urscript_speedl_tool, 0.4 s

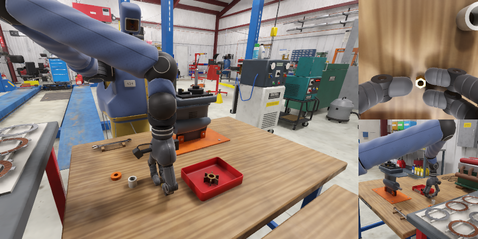R -45 375 425, 0 100 1, -45 -1 90, 13, tips 0 -19 158, 15 17 160, -15 17 160. Camera 384, 1 33 94, 100 -2 0

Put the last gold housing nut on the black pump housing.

speedl(in_tool([0.000, 0.003, 0.020, 0.00, 0.00, 0.00]), a=5)
rq_move(233)
set_thumb([0.000, 0.000, 0.000])
set_index([0.000, 0.000, 0.000])
set_middle([0.000, 0.000, 0.000])
